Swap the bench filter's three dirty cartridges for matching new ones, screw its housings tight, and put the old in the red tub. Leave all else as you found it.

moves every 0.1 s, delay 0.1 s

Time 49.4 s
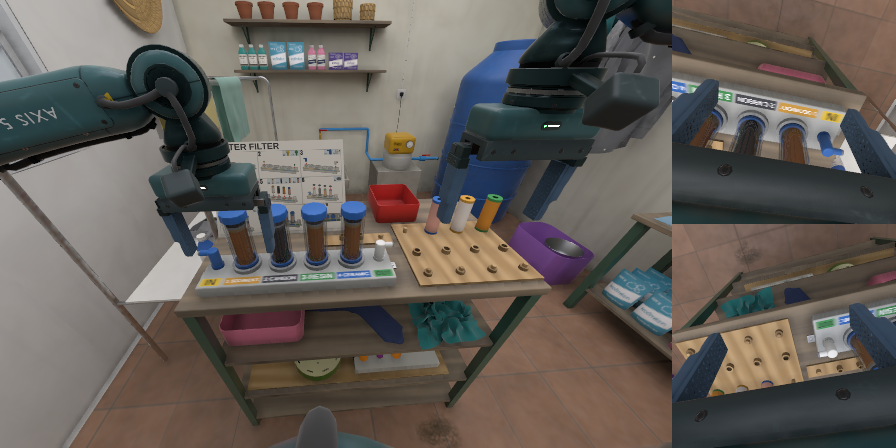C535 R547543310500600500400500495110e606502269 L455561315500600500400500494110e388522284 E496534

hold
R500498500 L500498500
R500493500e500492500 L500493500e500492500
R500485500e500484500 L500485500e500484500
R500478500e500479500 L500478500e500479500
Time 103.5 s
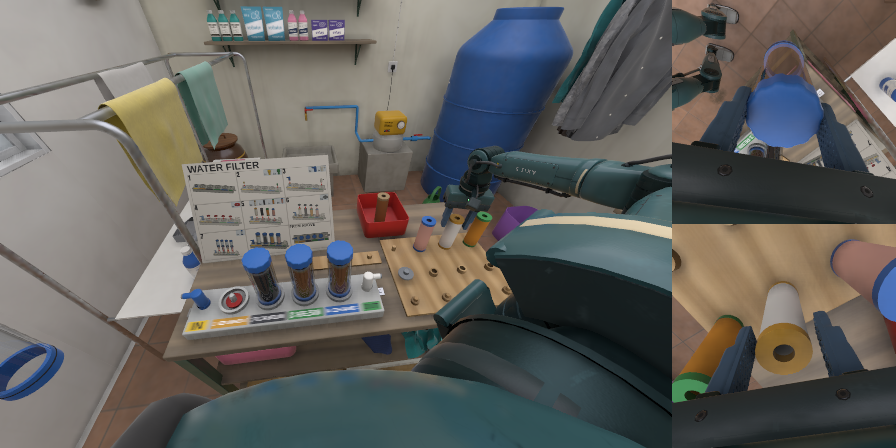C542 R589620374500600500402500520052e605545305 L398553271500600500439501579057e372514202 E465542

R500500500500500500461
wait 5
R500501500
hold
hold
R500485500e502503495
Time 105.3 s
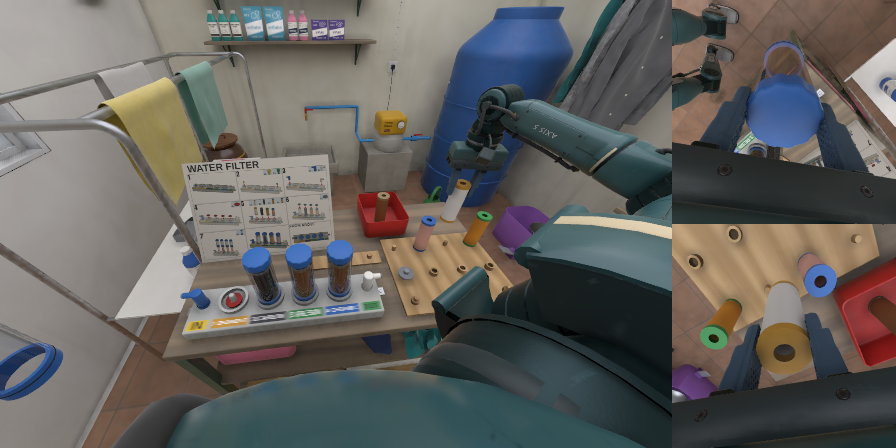C542 R577586370500600500402500518038e606545303 L398553271500600500439500579057e372514202 E465542

R452477484500498500500
R451483483500498501500
R449488482499498501500
R449491481
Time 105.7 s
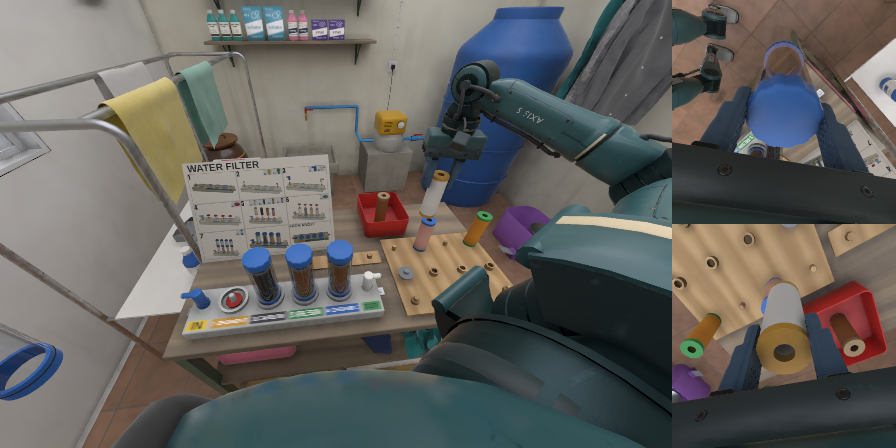C542 R557577364500600501401500515038e603543308 L398553271500600500439500579057e373514202 E465542

R449493482499499500500
R448493482500498500500e480488521
R448493482e477485522
R448493482500499501500
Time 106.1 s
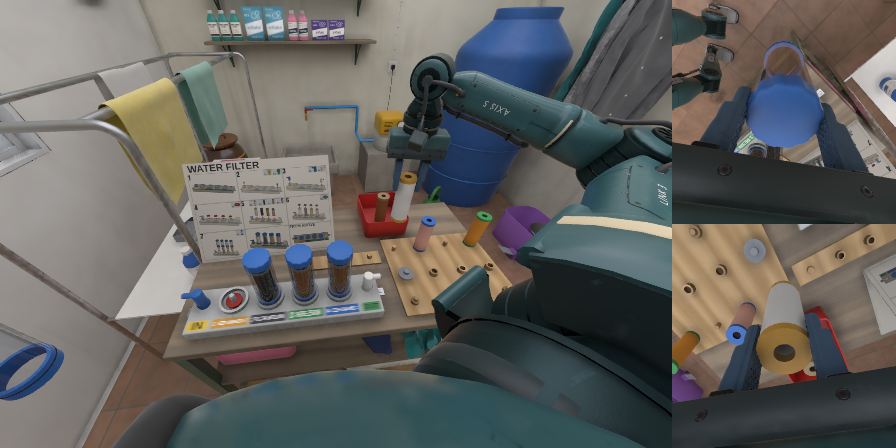C542 R535575357501600501401500513038e596540317 L398553271500600500439500579057e372515202 E465542

R449494482499499501500
R449493482499498500500
R449493482
R448493482500498501500e461484520
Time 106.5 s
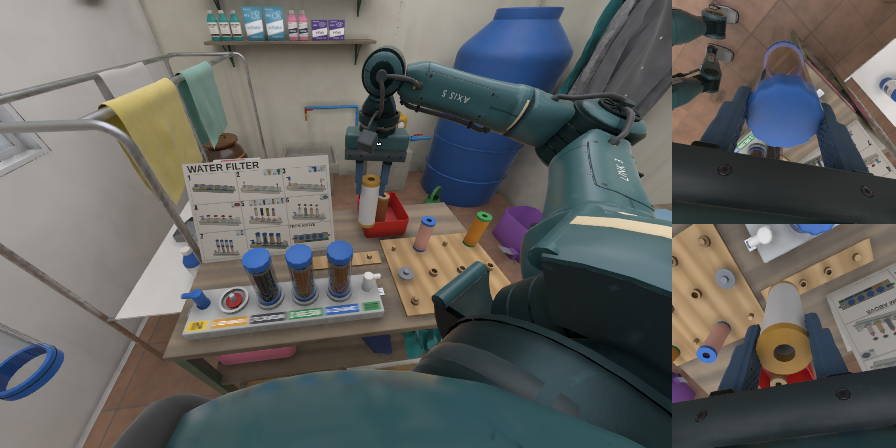C542 R513571350501600500401501511038e584533327 L398553271500600500439501579057e372514202 E465542

R449494482e459483517
R449493482500499500500
R449493482500499500500
R449493483500498500500
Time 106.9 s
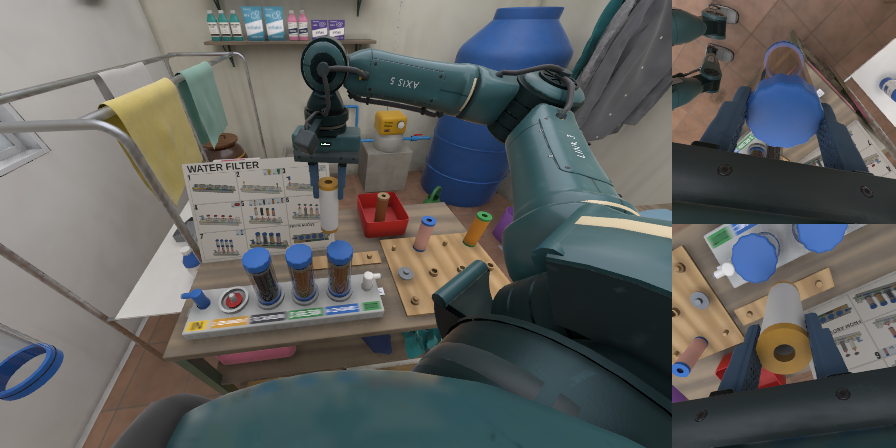C542 R491568343500600500400500509038e566527335 L398553271500600500439500579057e372514202 E465542

R449493483500498501500
R449494482500498501500e451488503
R449494482e450488499
R449495483500499500500e450490496
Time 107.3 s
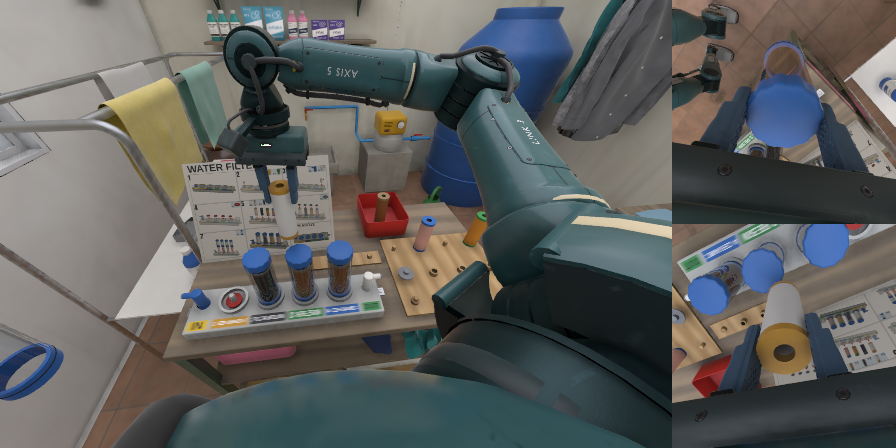C542 R469566336500600500400500507038e544522338 L398553271500600500439500579057e373514202 E465542

R449497482500498500500
R449502482
R450507483501499501500
R453515485501499501500
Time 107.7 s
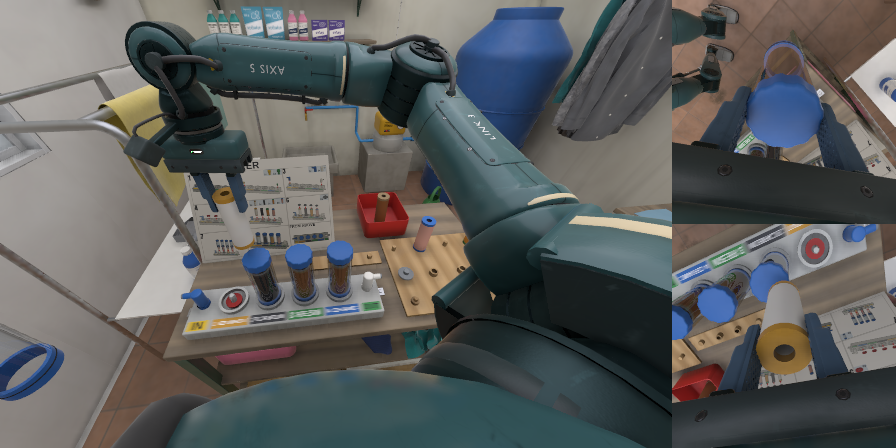C542 R447565328501600500400501505038e522519336 L398553271500600500439500579057e373514202 E465542

R459523487500498501500
R473528491500498501500
R487527496
R496517499
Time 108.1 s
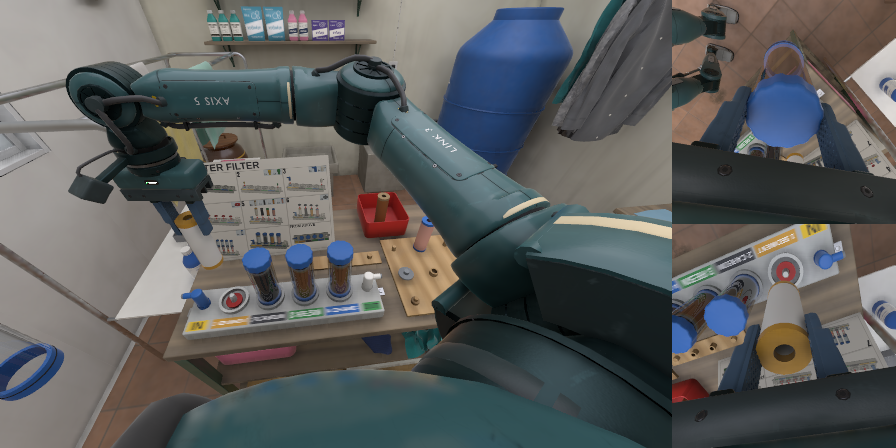C542 R432575324500600500400500503038e506523331 L398553271500600500439501579057e373514202 E465542

hold
hold
hold
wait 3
R501499501
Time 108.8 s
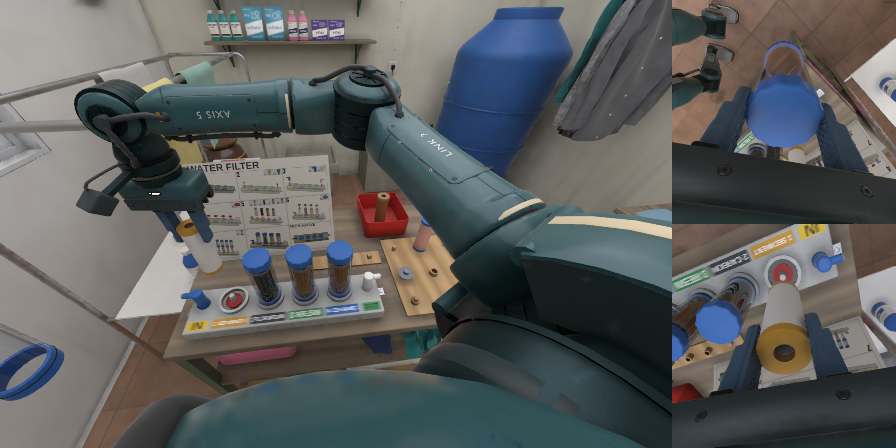C542 R432578324500600500400500502038e505525331 L398553271500600500439501579057e372514202 E465542

hold
hold
hold
R500515500
R500530501
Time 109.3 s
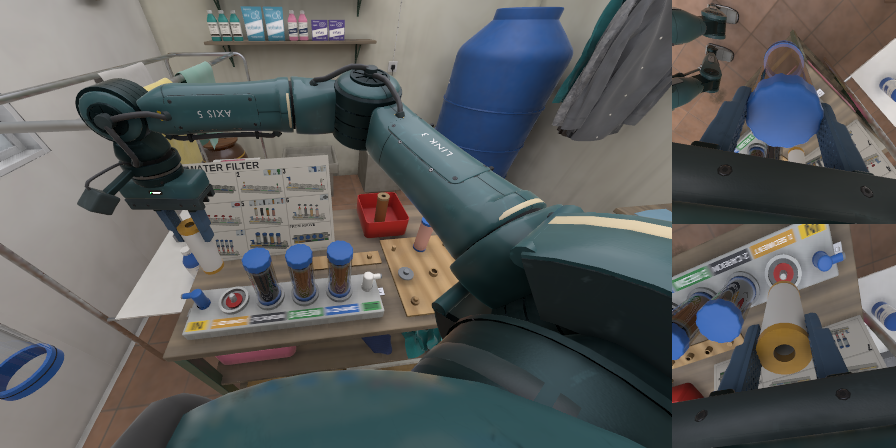C542 R432578324500600500400500502038e505525331 L398553271500600500439501579057e372514202 E465542

R501540501
R501542502
R501540501e499517502
R501534501e499513501
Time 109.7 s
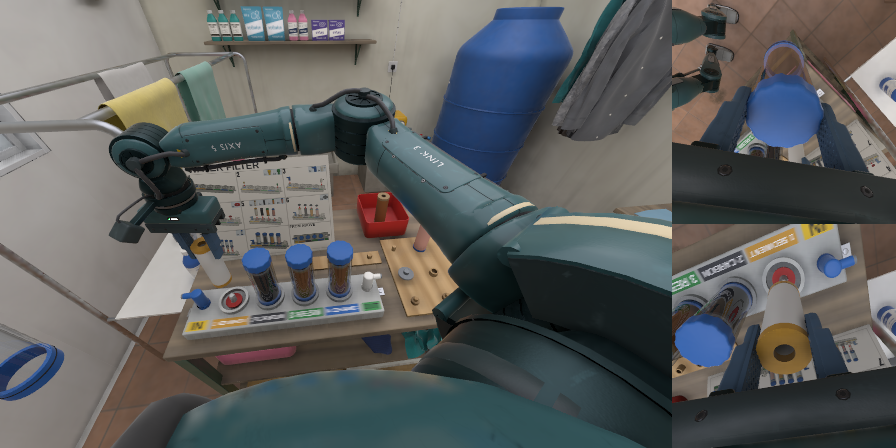C542 R432593324500600500400500502038e505533333 L398553271500600500439501579057e372514202 E465542

R500528500
R500523500
R500519500
R500517500
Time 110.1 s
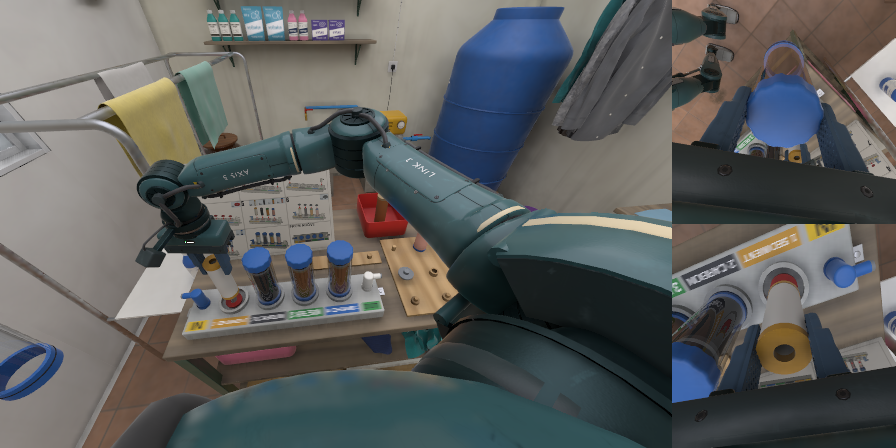C542 R432605324500600500400500502038e505538333 L398553271500600500439501579057e373514202 E465542

R500516500
R500514501
R500509501
hold
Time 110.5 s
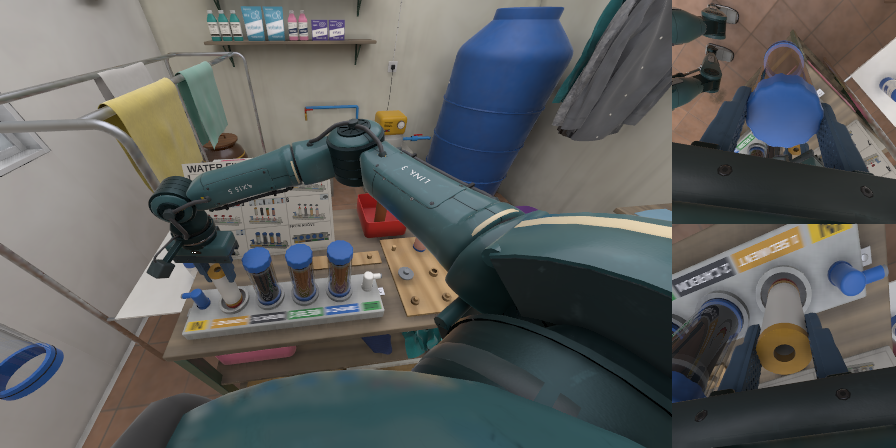C542 R432612324500600500400500502038e504542333 L398553271500600500439500579057e373514202 E465542

hold
hold
R500503501500500500519
hold
hold
